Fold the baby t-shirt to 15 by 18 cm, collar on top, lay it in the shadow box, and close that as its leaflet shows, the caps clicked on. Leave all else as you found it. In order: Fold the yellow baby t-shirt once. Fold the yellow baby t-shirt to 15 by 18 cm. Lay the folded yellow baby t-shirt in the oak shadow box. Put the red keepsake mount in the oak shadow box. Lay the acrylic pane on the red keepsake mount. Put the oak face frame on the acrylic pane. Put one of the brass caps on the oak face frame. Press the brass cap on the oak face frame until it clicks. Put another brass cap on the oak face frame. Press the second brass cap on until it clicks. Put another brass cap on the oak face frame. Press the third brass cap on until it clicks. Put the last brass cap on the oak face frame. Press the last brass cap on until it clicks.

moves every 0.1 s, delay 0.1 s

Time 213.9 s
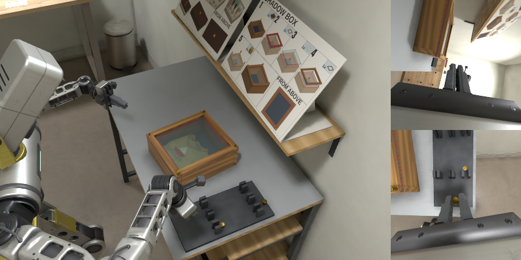C546 R501750405533591524558500419015e461688324 L435747520583503445503400498004e330748511

hold
hold
hold
B504500504
B515500517
B530501533
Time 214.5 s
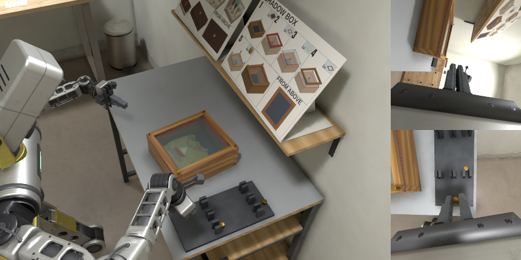C546 R501750406533591524559500419015e465688327 L435746521584503445503400498004e330748511

R501502502 L501501502 B544502548
B552503557
L500501501 B555503560
R500500501 B552502556
B543502548
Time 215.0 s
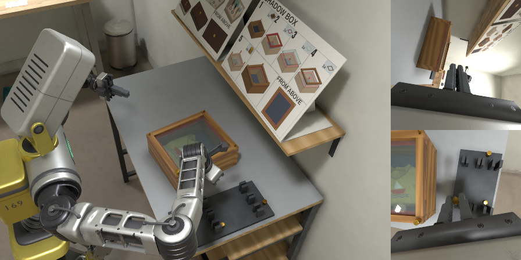C546 R523750443527591530574500433015e504688359 L435747542593504463503400499004e335748511

B531501535
L499499499 B516501518
R499498498
R499498497 L500499498
hold
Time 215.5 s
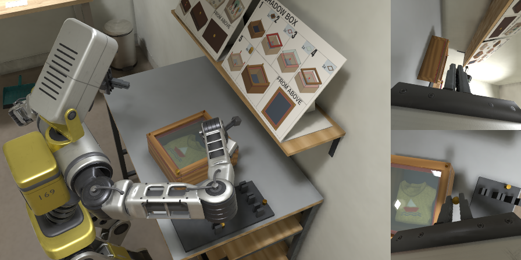C546 R530750460525591532580500439015e515688371 L434747552596503471503400499004e336748511

hold
hold
R500500500
hold
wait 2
R497500509
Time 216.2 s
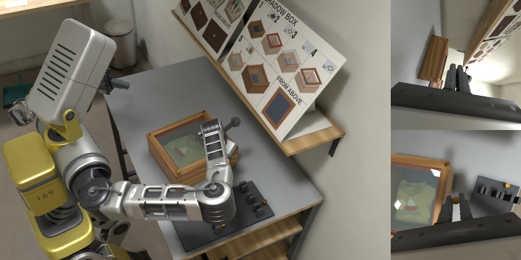C546 R530750460525591532580500439015e515688371 L434747551596503471503400499004e336748511

R494500519500499500500
R491500530500498500500
R489500537500497500500
R488500540500497500500
R488500539500497500500
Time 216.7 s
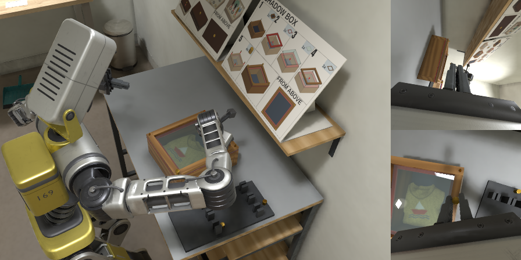C546 R526750474524591533582500442015e516688388 L434747551596504471503400499004e336748511

R489500538
R490500538501498500500
R491500537501497500500
R491500536501497500500
R491500535500497500500
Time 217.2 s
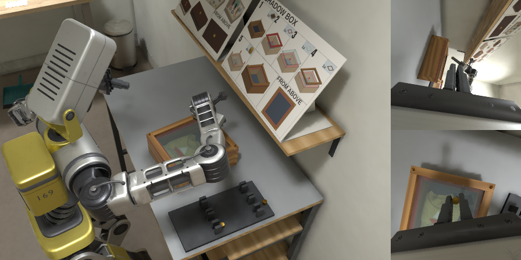C546 R520750496522591534584500446015e512690407 L434747551596504471503400499004e336748511

R491501535500497499500
R492501535501497499500
R493500534501497500500
R493501533500498500500
R493501532500498500500
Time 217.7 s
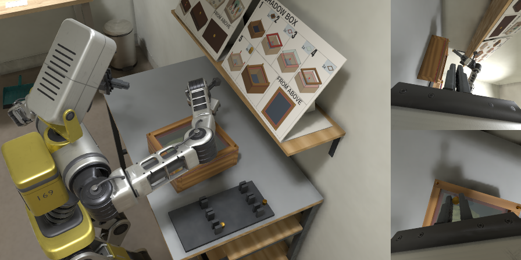C546 R516751515520591535587500451015e503694426 L434747551596504471503400499004e336748511

R493505528
R496508523
R498509516
R498507510
R499504505
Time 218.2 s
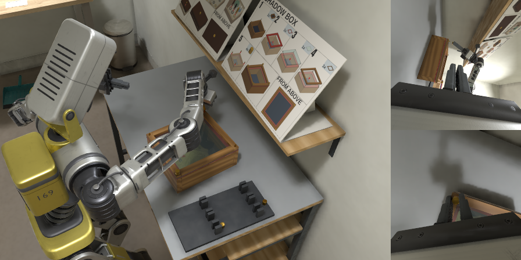C546 R514754528519592535588500452015e494699437 L434747551596504471503400499004e336748511

hold
hold
hold
hold
R501500500500499500500
hold
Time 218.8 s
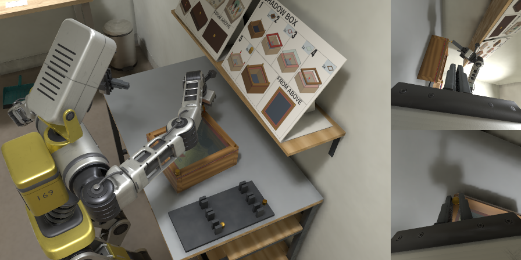C546 R514755528519591536588500453015e494699438 L434747551596503471503400499004e336748511

R500500499
hold
hold
hold
R501501501
R501502501
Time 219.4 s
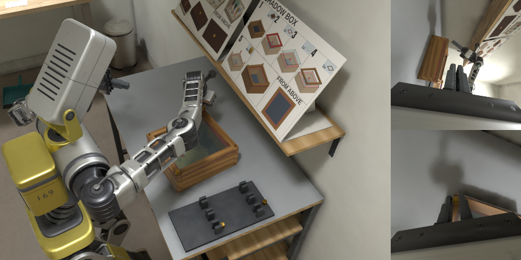C546 R514755528519591536588500453015e494699437 L434747551596503471503400499004e336748511

R500504501
R499504500
R499504500
R500504500
R500505500
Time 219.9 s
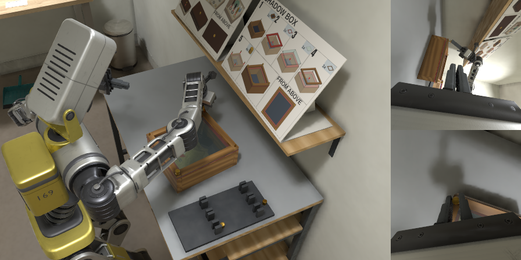C546 R514757529519591536588500453015e493700438 L434747551596503471503400499004e336748511

R500505500
R500504500
R500503500
R500503500
hold
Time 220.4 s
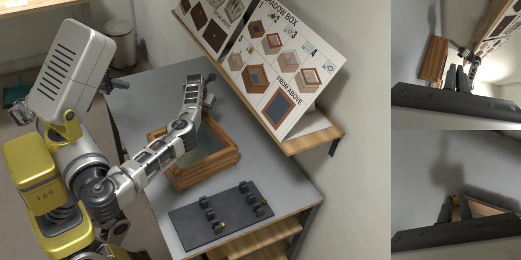C546 R514759529519591536588500453015e493701438 L434747551596503471503400499004e336748511

R501501500
hold
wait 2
R500500500500500500510
R500500500500500500509
hold
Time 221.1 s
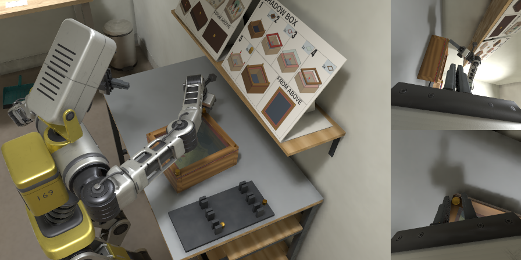C546 R514759528519591536588500453024e493702438 L434747551596503471503400499004e336748511

R500499500
R500498501
R501495501
R501492502
R500491502
R500493502
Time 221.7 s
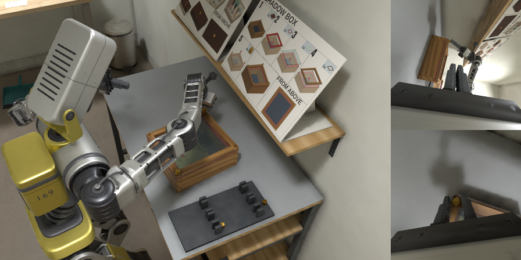C546 R514757529519591536588500453024e493700438 L434747551596503471503400499004e336748511

hold
R500499500
hold
R501499500500501499490
hold
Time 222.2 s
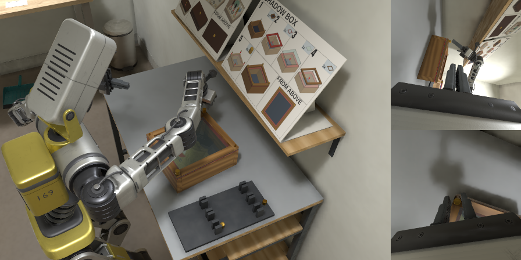C546 R514755529519591536588500453024e492700439 L434747551596503471503400499004e336748511

R500500500500500500500
hold
R500500500500500500486
hold
hold
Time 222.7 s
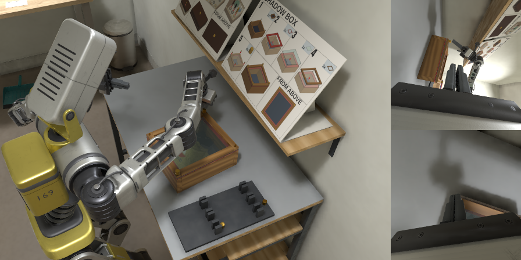C546 R514755529520591536588500452000e492700439 L434747551596503471503400499004e336748511

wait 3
R500501500
R500503500
R500504500
R500504500
R500506500
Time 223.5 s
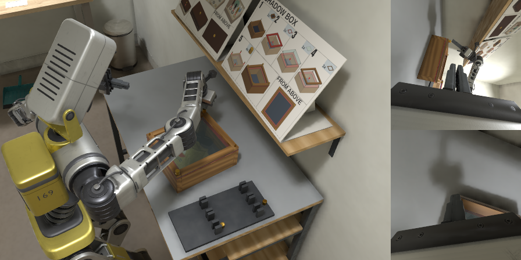C546 R514756530520591536588500452000e492700439 L434746551596503471503400499004e336748511

R501507500
R501508500
hold
R500508500
hold
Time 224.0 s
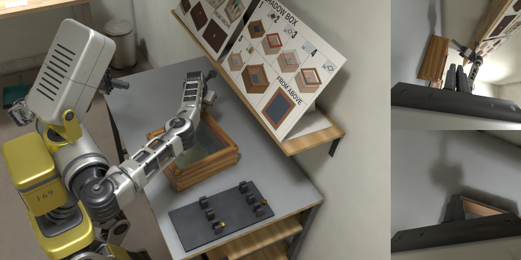C546 R514756530520591536588500452000e492700439 L434746551596503471503400499004e336748511

hold
R500509500
R500510500
R500511500
R500512500
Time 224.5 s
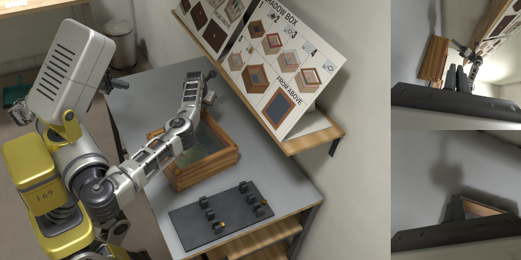C546 R514756530520591537588500452000e492701439 L434746551596503471503400499004e336748511

R501513501
hold
R501514501
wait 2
R501510500
R500506500
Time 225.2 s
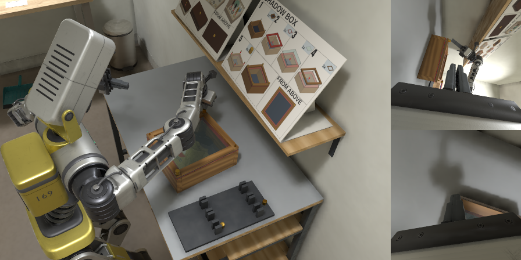C546 R514756530520591536588500452000e492701439 L434746551596503471503400499004e336748511

R500503499
R500500499500500501524
R500498499
hold
hold
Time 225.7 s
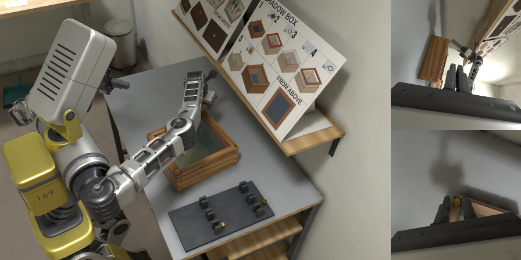C546 R514756529519591536588500452024e493700438 L434747551596503471503400499004e336748511

hold
R499504500
R499507499
R499508498
R499508497
hold
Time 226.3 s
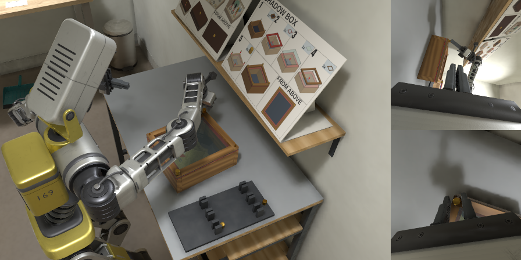C546 R514758529519591536588500452024e494701438 L434747551596504471503400499004e336748511

R500502500
hold
hold
R500500500500500500476
hold
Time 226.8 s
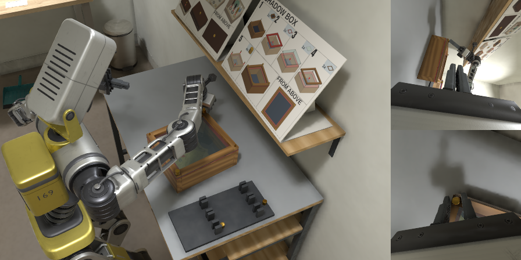C546 R514759529519591536588500452019e494701438 L434747551596503471503400499004e336748511

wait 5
R500499500
R500498500
hold
hold
R500499500
R500500500500500500510
R500500500500500500509
hold
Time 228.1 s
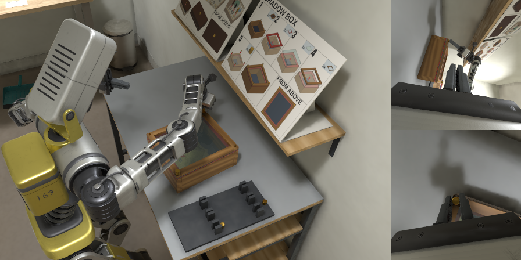C546 R514759529519591536588500452025e494701438 L434747551596503471503400499004e336748511

hold
hold
R500500500
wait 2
R499489499
R498479498
R499481496500502500500
R502488493500504499500
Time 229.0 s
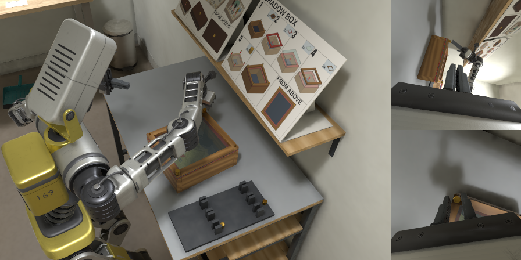C546 R513753528519591536588500452024e495698436 L434747551596503471503400499004e336748511

R507494486500506499500
R512498477500508500503e517488481
R516501468500508500500
R519500462500508500500
R521500458500508500500
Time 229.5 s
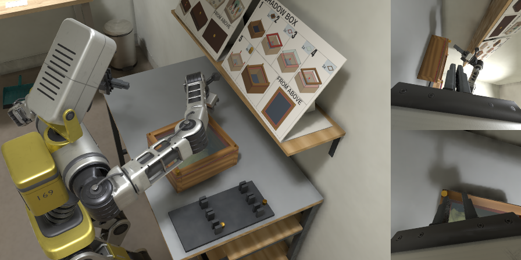C546 R519751516525591533581500441027e504692424 L434747551596503471503400499004e336748511

R523500455500508500500
R524501453500508500500
R524500453500508500500
R522500456500508500500
R521500459500508500503
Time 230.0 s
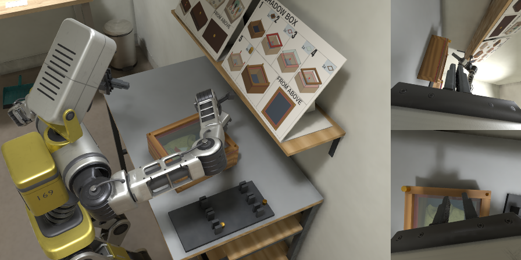C546 R531751490530591530570500429027e514688401 L434747551596503471503400499004e336748511

R521501461500507500500
R520503462500507500500
R520504463499507500500
R520504464499506500500
R520506464500506500500e500499471
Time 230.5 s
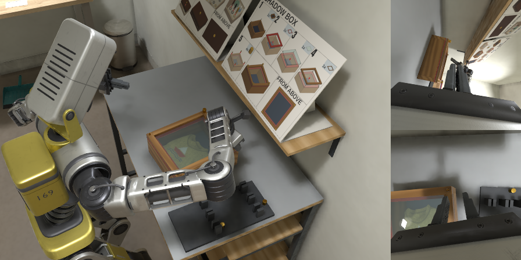C546 R542752469534591525560500420030e516689382 L434747551596503471503400499004e336748511

R520508464500507500500e499501472
R519509465500507500500e499505473
R518510466500506500503
R518511467500506501500
R517514469499506501500
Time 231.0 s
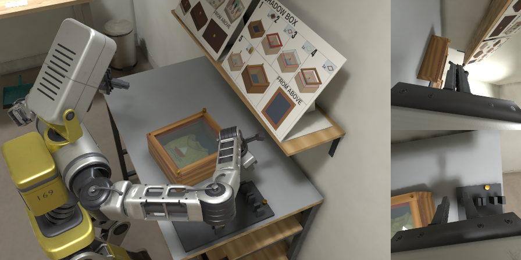C546 R552757449537590522550500413033e515691367 L434747551596503471503400499004e336748511

R517519471499505500500
R516523473500504499500
R514524477500504500500
R511522482500504500500
R507517487
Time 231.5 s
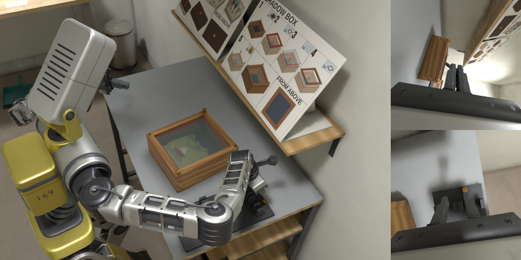C546 R560769434538591518542500409033e514697360 L434747551596503471503400499004e336748511

R505511491500501500500
R503506496500501500500
hold
hold
hold
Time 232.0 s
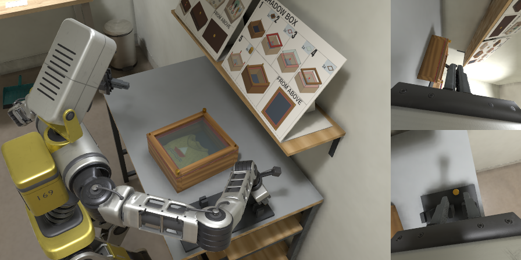C546 R562773431539591517540500408033e514698359 L434747551596503471503400499004e336748511

R501502500
R502505501500500500497
R504510502
R505512503
R505512503
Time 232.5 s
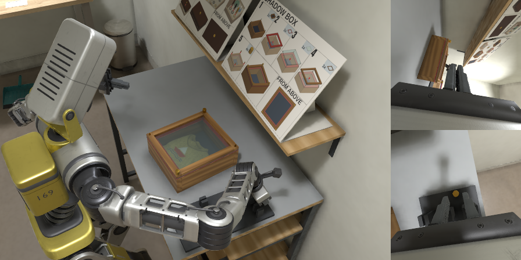C546 R564777432539591517540500408030e515700362 L434747551596503471503400499004e336748511

R505512502500500500497
R505511502
R504509502e501501506
R503507501
R502504501
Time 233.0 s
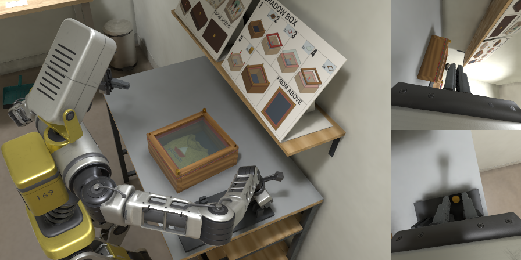C546 R566782433539591517540500408027e516702365 L434747551596503471503400499004e336748511

hold
hold
hold
R500500500500500500473
hold
hold
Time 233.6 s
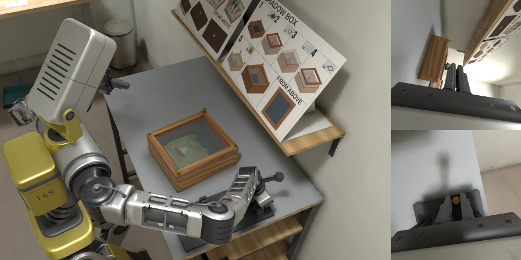C546 R566783433539591517540500408015e516702365 L434747551596503471503400499004e336748511

hold
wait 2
R500492500
R500482499
R499473499
R498469499
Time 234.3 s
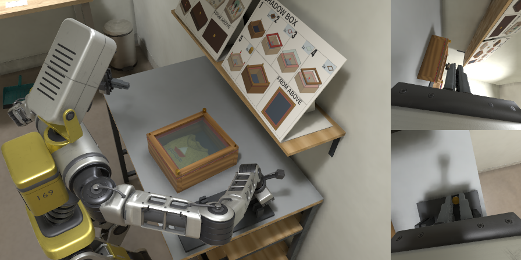C546 R566776432539591517540500408015e515699363 L434747551596503471503400499004e336748511

R496470501
R494474504
R490478511
R486480519
R482482527e503489518
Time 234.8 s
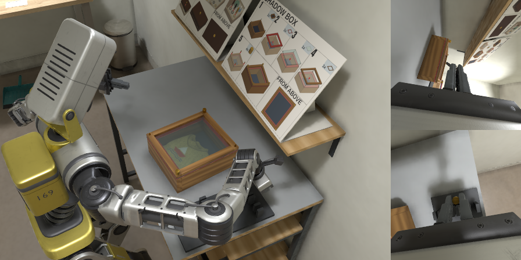C546 R562762437539591517540500408015e514694363 L434747551596503471503400499004e336748511

R480484531e503488522
R480487532e503490525
R482489533
R484493532
R485496531
